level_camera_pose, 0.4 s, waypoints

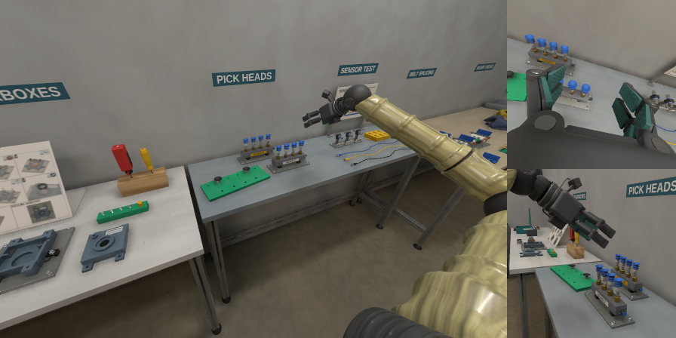R 277 296 843, -32 59 74, 92 0 40, 90. Camera 1425, 0 55 83, 100 1 0
R569574461468559574592500540090

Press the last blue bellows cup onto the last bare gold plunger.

done
